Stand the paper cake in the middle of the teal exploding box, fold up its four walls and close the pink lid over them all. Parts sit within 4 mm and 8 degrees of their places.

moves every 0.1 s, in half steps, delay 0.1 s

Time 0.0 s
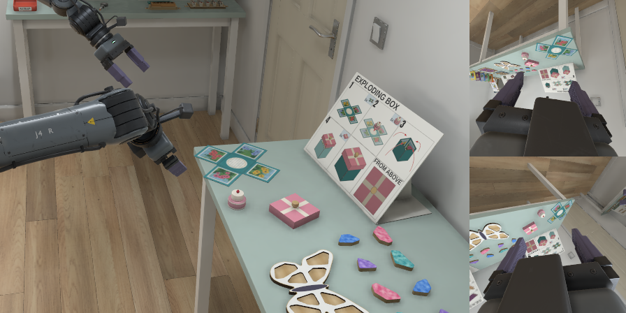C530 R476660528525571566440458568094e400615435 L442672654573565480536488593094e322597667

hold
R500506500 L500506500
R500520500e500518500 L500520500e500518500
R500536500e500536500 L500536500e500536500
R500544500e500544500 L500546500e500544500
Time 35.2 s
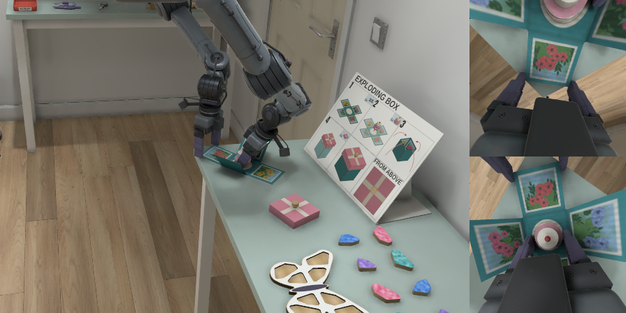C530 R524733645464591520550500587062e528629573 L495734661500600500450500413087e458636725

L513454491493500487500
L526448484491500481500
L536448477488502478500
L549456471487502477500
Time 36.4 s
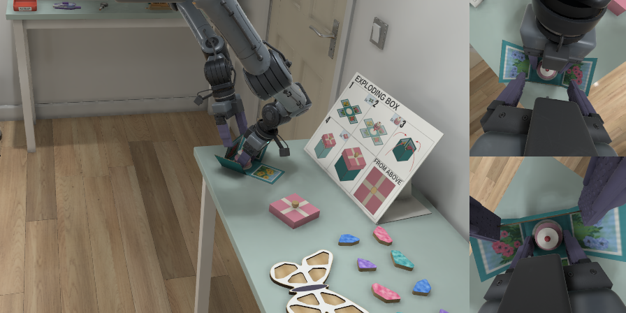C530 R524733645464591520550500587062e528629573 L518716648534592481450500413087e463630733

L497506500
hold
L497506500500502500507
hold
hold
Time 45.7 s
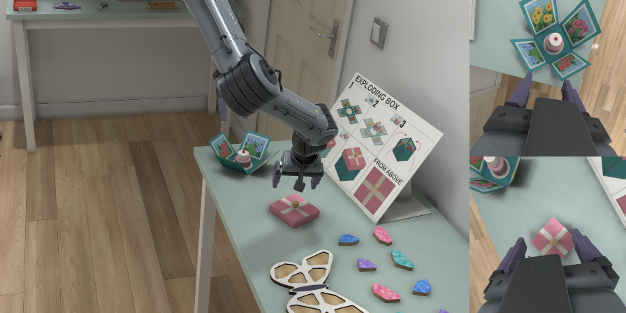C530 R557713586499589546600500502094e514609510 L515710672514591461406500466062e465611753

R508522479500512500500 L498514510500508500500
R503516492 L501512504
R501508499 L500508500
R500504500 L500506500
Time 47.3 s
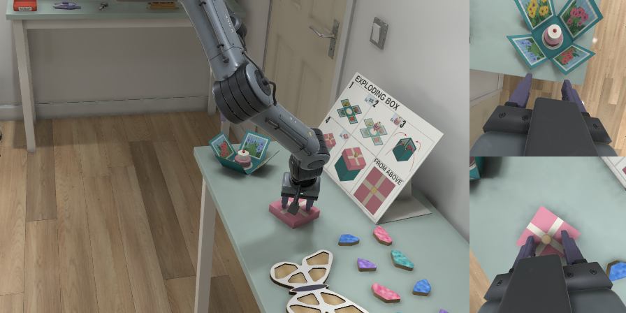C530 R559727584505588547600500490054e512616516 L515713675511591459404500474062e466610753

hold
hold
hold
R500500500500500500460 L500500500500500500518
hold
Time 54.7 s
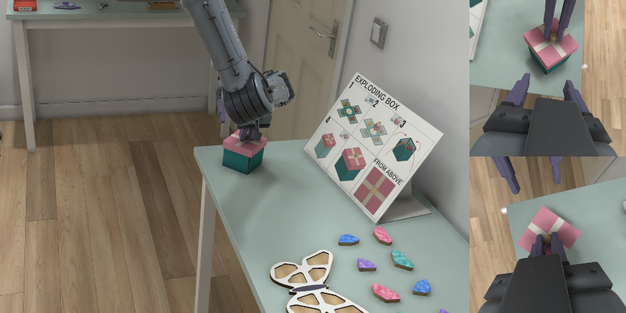C530 R524712646488588545597500525018e516631542 L516710672519573435404501473070e458612754

hold
hold
hold
hold
R500502497499500499538
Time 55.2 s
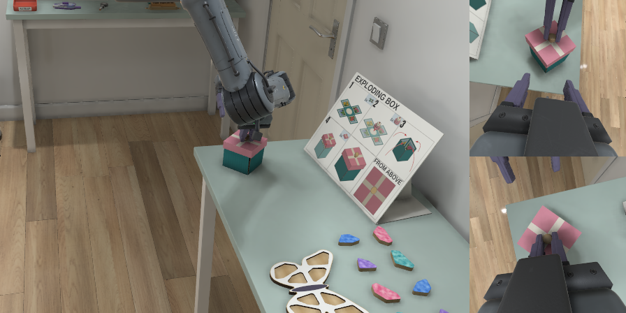C530 R524712646488588545597500525018e516631542 L515707673519573434404501473070e457609756

R500500497
hold
R501496499
R503480492
R505458482
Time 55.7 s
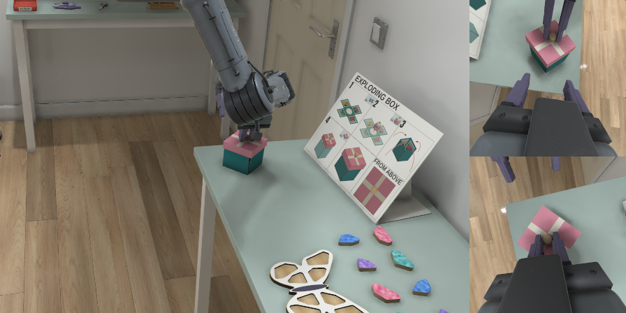C530 R524711645488588545597500525030e517631542 L515707673519573434404501473070e457609756

R507440475e518474470
R507430472
R505438479
R502454487
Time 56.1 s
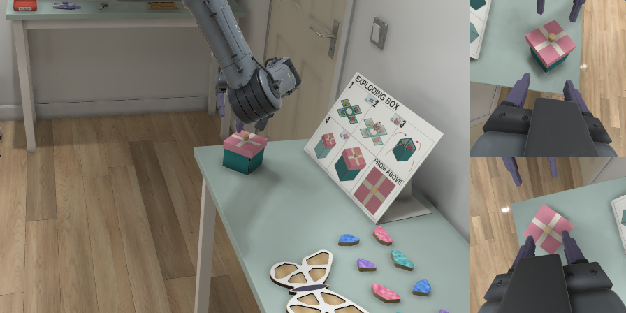C530 R526699640489589545597500525056e520626536 L516707673519573434404501473070e457609756

R500472497
R501486499
R500494500
R500498500
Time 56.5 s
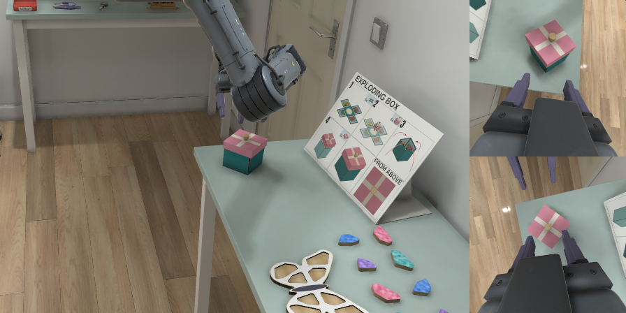C530 R526692638489589545597500525056e521624534 L515707673519573434404501473070e457609756

hold
hold
R500500500
hold
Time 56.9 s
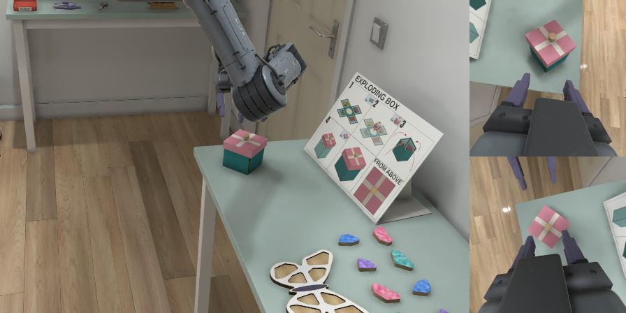C530 R526691638488589545597500525056e521624534 L515707673519573434404501473070e457609756

hold
hold
hold
hold
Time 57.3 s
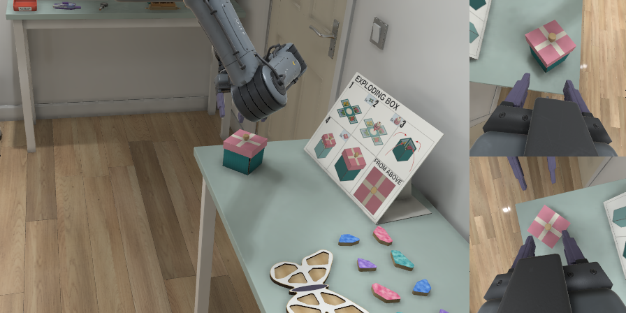C530 R526691639488589545597500525056e521624534 L515707673519573434404501473070e457609756

done
